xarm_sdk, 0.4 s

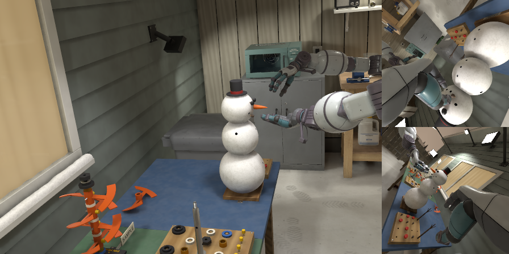R 717 -343 357, 46 32 -83, 33 80 49, 78, tips 21 9 153, 30 107 154, 6 107 154. L 722 149 365, 98 -10 16, 2 90 44, 10, tips 21 -36 153, 24 -80 155, 9 -55 93. Base. Camera 484 1828 914, 31 -90 -32, -95 -30 -10
right.set_servo_cartesian([716.9, -342.6, 357.4, 149.2, 15.3, 148.8])
right.set_gripper_position(558)
right.move_thumb(20.9, 8.6, 152.9)
right.move_index(30.2, 107.2, 154.4)
right.move_middle(5.8, 107.1, 154.4)
left.set_servo_cartesian([722.3, 149.2, 365.2, 70.1, 62.0, 66.3])
left.set_gripper_position(74)
left.move_thumb(21.2, -36.4, 152.8)
left.move_index(23.6, -79.6, 154.9)
left.move_middle(8.7, -54.7, 92.9)
base.move(0.0, 0.0, 0.0)

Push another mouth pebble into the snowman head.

right.set_servo_cartesian([718.2, -343.7, 355.9, 149.1, 15.2, 148.8])
right.set_gripper_position(557)
right.move_thumb(21.0, 8.4, 152.9)
right.move_middle(5.9, 106.5, 154.4)
left.set_servo_cartesian([720.7, 101.3, 319.4, 104.1, 71.8, 107.1])
left.set_gripper_position(75)
left.move_thumb(21.5, -37.1, 152.9)
left.move_index(23.5, -79.9, 154.9)
left.move_middle(8.7, -54.7, 93.0)
base.move(0.1, 0.1, 0.0)
